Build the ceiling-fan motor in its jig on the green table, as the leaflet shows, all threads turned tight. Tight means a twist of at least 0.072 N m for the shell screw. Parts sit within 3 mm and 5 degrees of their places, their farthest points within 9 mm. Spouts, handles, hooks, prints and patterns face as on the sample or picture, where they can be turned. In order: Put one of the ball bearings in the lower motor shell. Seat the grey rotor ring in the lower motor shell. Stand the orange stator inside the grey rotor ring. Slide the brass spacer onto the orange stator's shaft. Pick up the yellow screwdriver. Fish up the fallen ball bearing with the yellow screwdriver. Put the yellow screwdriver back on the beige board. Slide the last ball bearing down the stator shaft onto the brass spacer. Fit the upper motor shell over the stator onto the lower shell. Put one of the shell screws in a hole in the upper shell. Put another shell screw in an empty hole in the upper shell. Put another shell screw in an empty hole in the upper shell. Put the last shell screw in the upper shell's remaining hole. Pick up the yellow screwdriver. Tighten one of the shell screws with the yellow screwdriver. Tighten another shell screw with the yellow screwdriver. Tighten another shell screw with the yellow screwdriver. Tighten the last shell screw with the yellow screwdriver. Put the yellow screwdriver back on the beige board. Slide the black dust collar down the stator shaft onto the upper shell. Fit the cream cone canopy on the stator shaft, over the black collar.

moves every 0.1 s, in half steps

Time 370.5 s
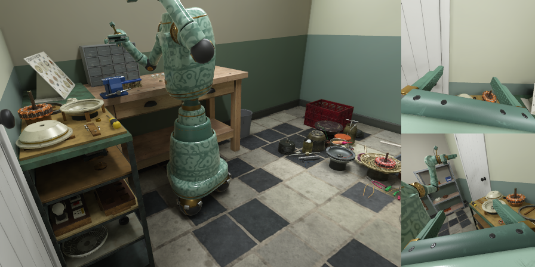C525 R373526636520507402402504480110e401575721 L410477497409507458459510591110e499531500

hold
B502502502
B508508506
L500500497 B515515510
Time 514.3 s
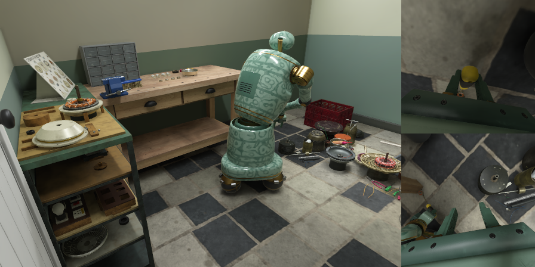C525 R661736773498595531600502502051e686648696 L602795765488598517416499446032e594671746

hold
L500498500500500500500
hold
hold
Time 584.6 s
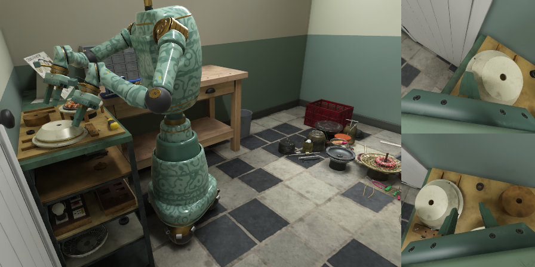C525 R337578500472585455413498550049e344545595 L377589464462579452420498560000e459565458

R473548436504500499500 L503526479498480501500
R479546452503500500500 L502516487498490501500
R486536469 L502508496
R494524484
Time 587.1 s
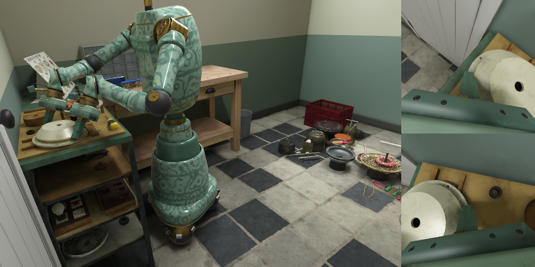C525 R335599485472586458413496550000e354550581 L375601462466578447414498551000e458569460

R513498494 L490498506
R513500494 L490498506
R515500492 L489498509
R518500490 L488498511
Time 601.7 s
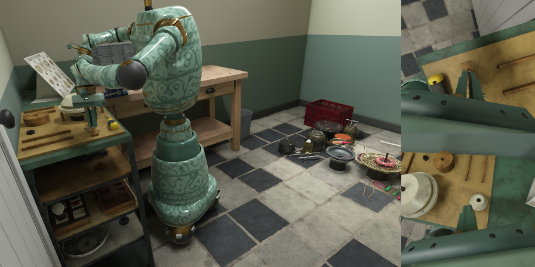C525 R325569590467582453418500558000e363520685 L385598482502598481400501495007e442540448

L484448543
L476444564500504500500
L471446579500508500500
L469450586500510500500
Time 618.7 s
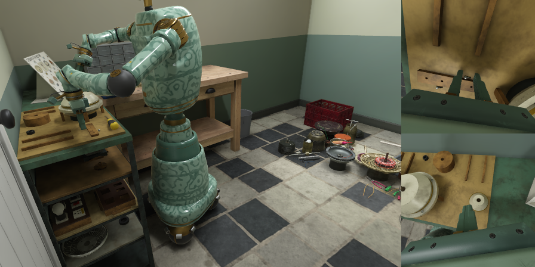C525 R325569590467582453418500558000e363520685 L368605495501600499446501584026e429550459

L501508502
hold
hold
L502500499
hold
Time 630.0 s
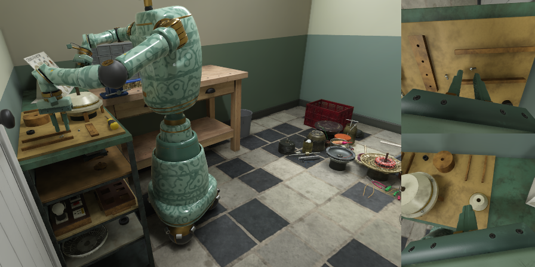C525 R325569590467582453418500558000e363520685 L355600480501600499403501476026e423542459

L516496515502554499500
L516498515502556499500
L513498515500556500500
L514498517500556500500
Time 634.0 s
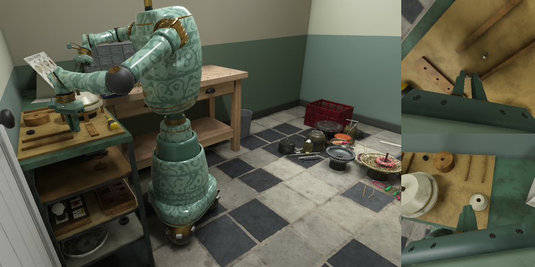C525 R325569590467582453418500558000e363520685 L363605486501600499404501529015e429547458

L498498489500438500500
L498500489500438500500
L498500489500438500500e502500499
L498498489500438500500
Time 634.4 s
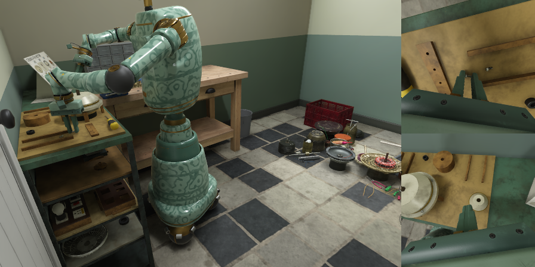C525 R325569590467582453418500558000e363520685 L363605484501600499401501488015e429546457

L499500490500444500500
L499500490500450500500
L499502493500462500500
L499504496500474500500
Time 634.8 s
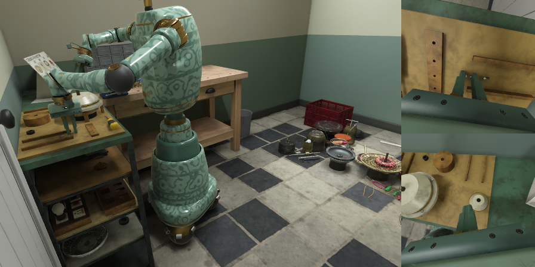C525 R325569590467582453418500558000e363520685 L363605482501600499413500450015e429545456

L500504500
L500502500500496500500
L500502500
hold
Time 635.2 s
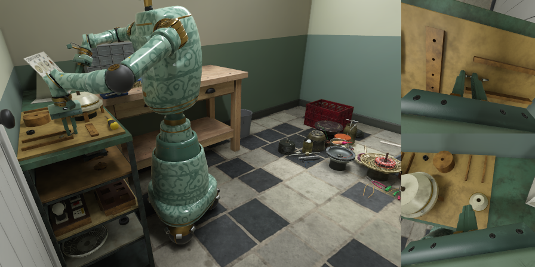C525 R325569590467582453418500558000e363520685 L362606482501600499415500447015e429545457

hold
hold
L501498502500500500510
L501498502500500500507
hold
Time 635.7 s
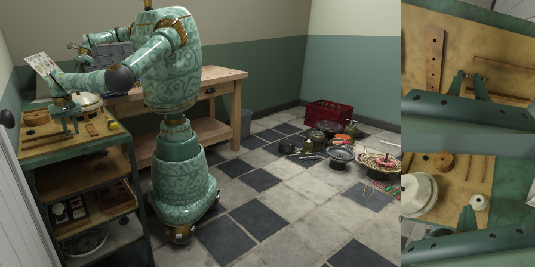C525 R325569590467582453418500558000e363520685 L362606482501600499415500447025e429545457

hold
L502494499
L502488499500502500500
L500482500499508498500
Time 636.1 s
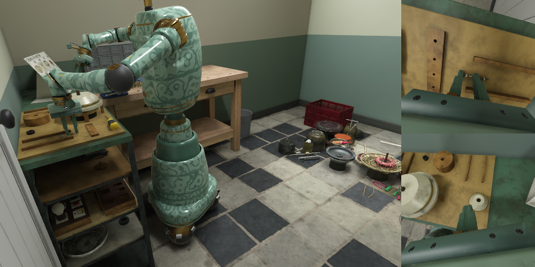C525 R325569590467582453418500558000e363520685 L363605482501600499415500447022e429544456

L501478502495516497500
L503478503489530496500
L503482503483542493500
L501486502478548493500
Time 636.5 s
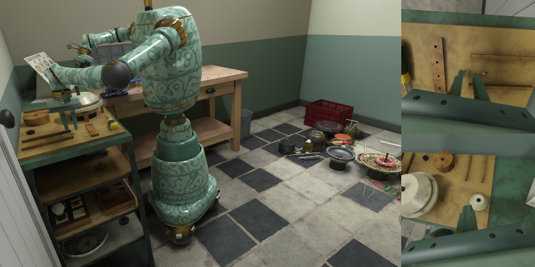C525 R325569590467582453418500558000e363520685 L363601482503600491406500467022e427542457

L501488502473552494500
L504490502473550497500
L504490502472548498500
L503492500469548501500
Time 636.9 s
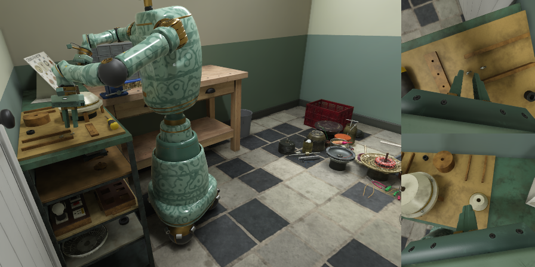C525 R325569590467582453418500558000e363520685 L363598482499596471400500504022e424540458

L501494502467548505500
L503498500468548509500
L503498500470548511500
L503500500469546514500
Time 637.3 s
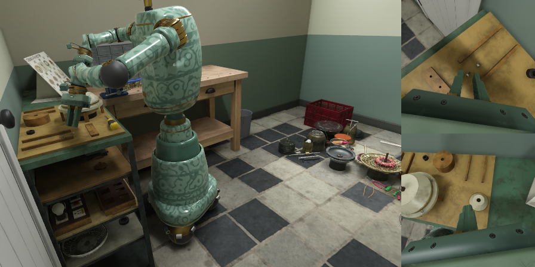C525 R325569590467582453418500558000e363520685 L363597483479586453408500540022e426542458

L503500500468546518500
L501502502469548522500
L500502500471548525500
L502502499474544525500
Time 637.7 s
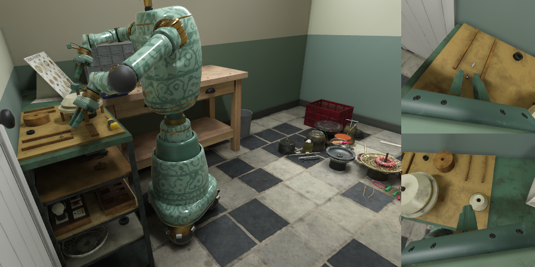C525 R325569590467582453418500558000e363520685 L363598483449568448429500570022e433545454

L503502500479540524500
L501500502485530519500
L500498503491518514500
L498498501495508507500
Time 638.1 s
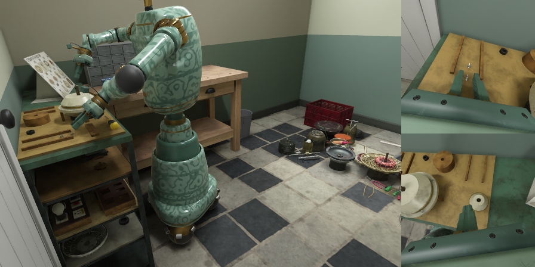C525 R325569590467582453418500558000e364520685 L364598483429554454446501584022e439545451

hold
hold
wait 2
L502500499500500500495
L499504498
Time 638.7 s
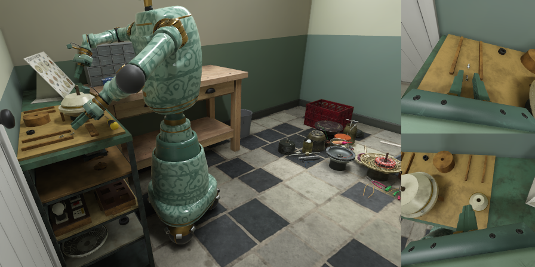C525 R325569590467582453418500558000e363520685 L364598483429553455447501585022e440545451

L496508498
L496510498
L497510500
L497510500
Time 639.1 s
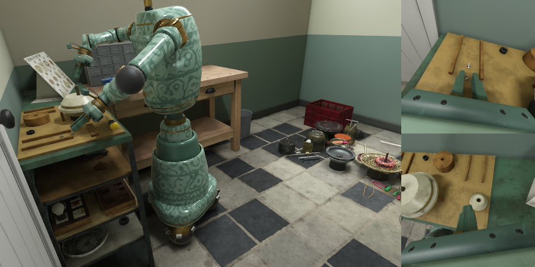C525 R325569590467582453418500558000e363520685 L363601483429553455447501585017e439545451

L496508498
L496508498
L499510498
L500510500
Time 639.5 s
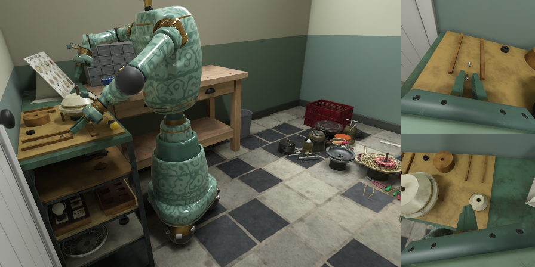C525 R325569590467582453418500558000e363520685 L362603482429553455447501585017e439546452

L500508500
hold
hold
L501500502
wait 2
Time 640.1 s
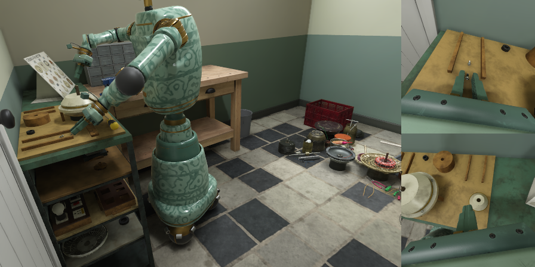C525 R325569590467582453418500558000e363520685 L362604483429553455447501585017e439547452

L500498500501500502490
hold
L502500499500500500497
hold
hold
L501500502
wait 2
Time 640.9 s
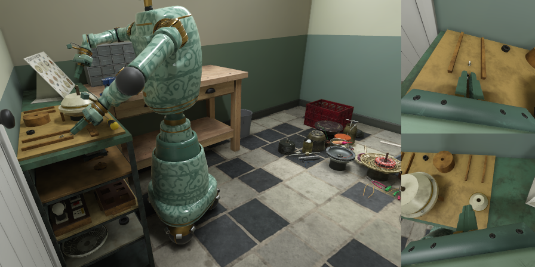C525 R325569590467582453418500558000e363520685 L362604482428553455447501585008e439547452

L501496502
L501492502
L500484500
L500476500
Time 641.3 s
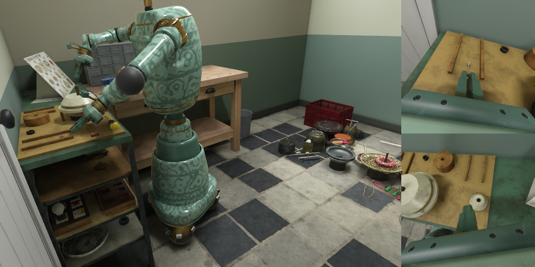C525 R325569590467582453418500558000e363520685 L362602483428553455447501585008e439546452

L497468503503498497500e493480495
L494464508509496495500
L488466516516490488500
L486474523524484482500
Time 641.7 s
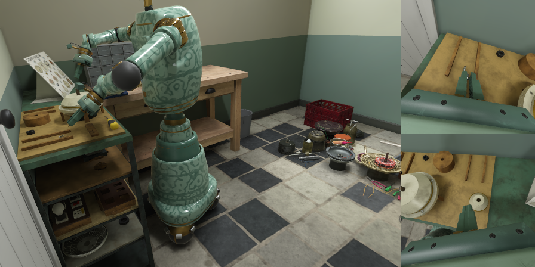C525 R325569590467582453418500558000e363519685 L360595485434562456442497582008e437542451

L486482526533480477500
L485486529537478473500
L487488530539478471500
L485490532540478473500
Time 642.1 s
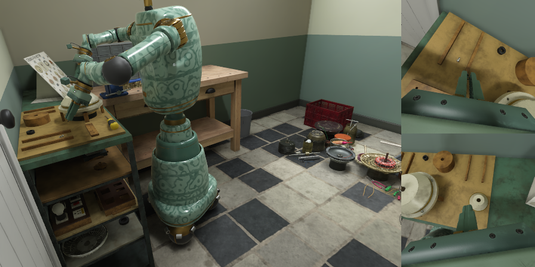C525 R325569590467582453418500558000e363519685 L357592491455583467428489569008e429538454

L485490534540478473500
L485488534537478473500
L485488534539478471500
L485488534540476473500
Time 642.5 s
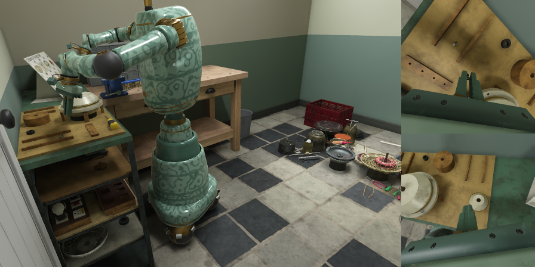C525 R325569590467582453418500558000e363519685 L353590497476596485417488554008e421534458

L486488536540476473500
L485486537540478473500
L482488537537478473500
L482488537536478474500
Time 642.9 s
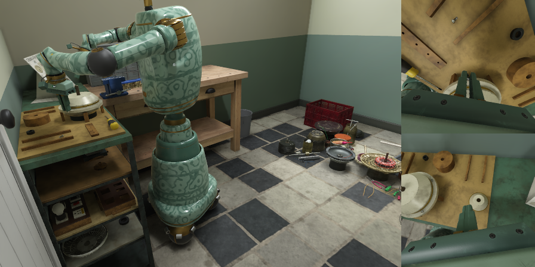C525 R325569590467582453418500558000e363519685 L349588506499599514406495533008e415532464

L482490534533482477500
L483494529525486483500
L487498522516490491500
L492500515509494495500
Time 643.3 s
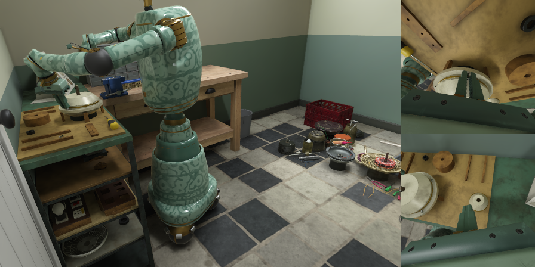C525 R325569590467582453418500558000e363519685 L346587511508595530403501523008e410533470

L497500508
hold
hold
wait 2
L500502497
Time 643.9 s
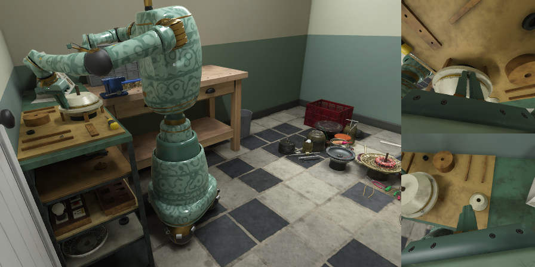C525 R325569590467582453418500558000e363519685 L345587512508595531403501522008e409533471

L500504497500500503500
L502506499
L502508499500500503500
L500512500
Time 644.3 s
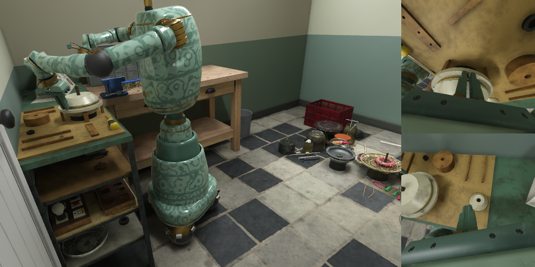C525 R325569590467582453418500558000e363519685 L345588512507595531403500522008e410534470

L500512500
L500510500
L502506499
hold
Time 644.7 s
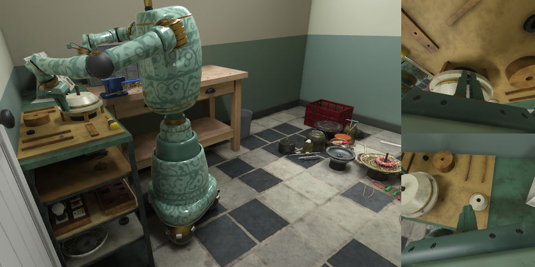C525 R325569590467582453418500558000e363519685 L345590512506595532403499522008e410536470

hold
L500500500
hold
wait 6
L500500500500500500510
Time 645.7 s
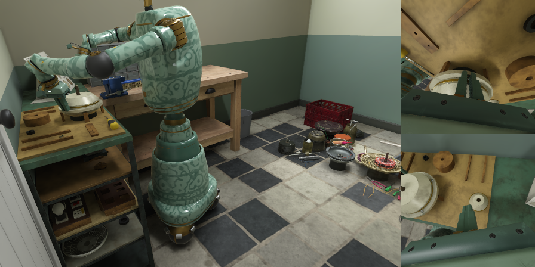C525 R325569590467582453418500558000e363519685 L345590512507595531403499522011e410535471

hold
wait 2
L501498502
L503496500
L502494496
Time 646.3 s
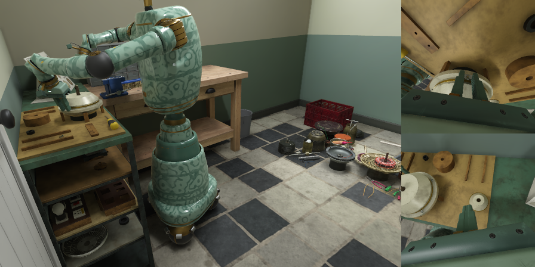C525 R325569590467582453418500558000e363519685 L345590512507595531403499522018e410535470

L504488489497502503500
L507484481491506508500
L512488471482510513500
L514498464473514518500
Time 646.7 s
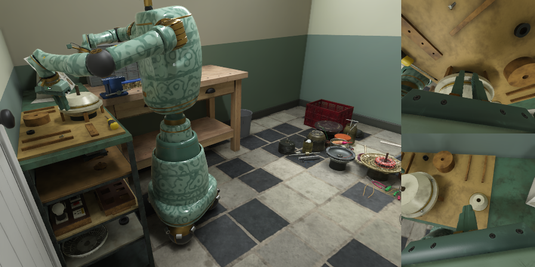C525 R325569590467582453418500558000e363519685 L347588507501598522404495528018e412534467

L513506460467518523500
L513510460463522524500
L511514461461522526500
L510514460461522526500
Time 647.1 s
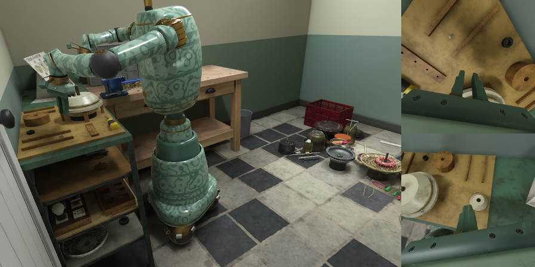C525 R325569590467582453418500558000e363519685 L349590498483599496412487546018e418534461

L510514460461524526500
L510512462460524527500
L510512462460522527500
L510512462461522526500
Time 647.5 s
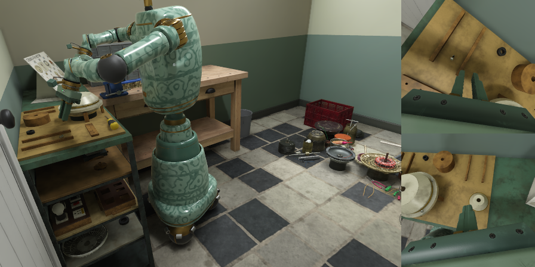C525 R325569590467582453418500558000e363519685 L351593490462588473425487564018e425537457

L509512465463522527500
L509510465461522529500
L508510467460522527500
L506512468461520526500
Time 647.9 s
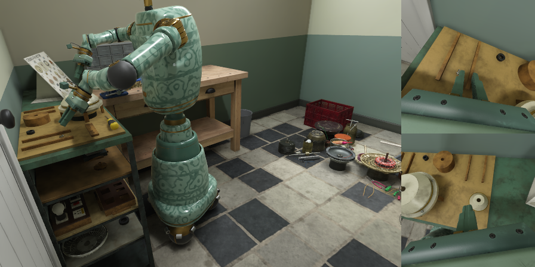C525 R325569590467582453418500558000e364519685 L353595483440568459439494579018e433542453

L506514471467518523500
L509514476476514518500
L507510483485508510500
L506508489491504505500
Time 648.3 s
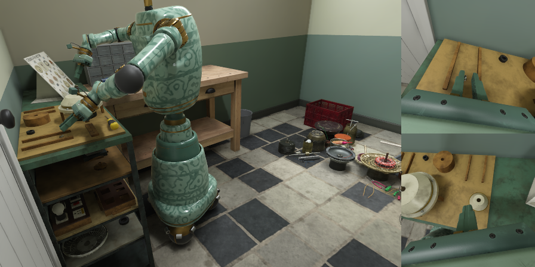C525 R325569590467582453418500558000e363519685 L355598478429555455447500585018e439545451

hold
hold
L499500498
L496504498
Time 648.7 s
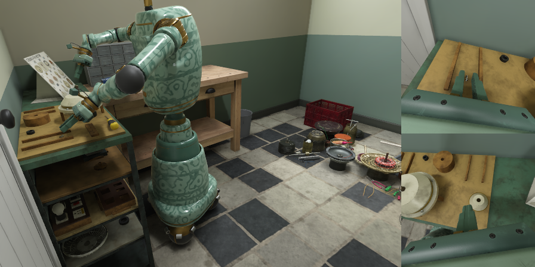C525 R325569590467582453418500558000e363519685 L355599478429554455447501585018e439545451

L496510498
L496514498500498500500
L495518497
L495516497
